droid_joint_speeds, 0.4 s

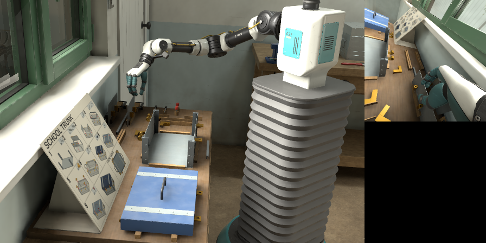R joints 9 61 89 82 -55 -18, 488 -493 158, 10 18 -98, 96 23 14, 24, tips 15 27 124, 24 66 125, 7 67 125, -9 40 66, -21 39 60. Torso joints 359. Base. Camera 1363 1081 765, -54 -75 -38, -82 57 4

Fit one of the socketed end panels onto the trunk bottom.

[-0.03, -0.13, 0.10, -0.61, 0.05, 0.93, 0.75, 0.000, 0.000, 0.000, 0.000, 0.000, 0.000, 0.000, 0.000, 0.000, 0.000, 0.000, 0.000, 0.000, 0.000, 0.000, 0.000, 0.000, 0.000, 0.000]
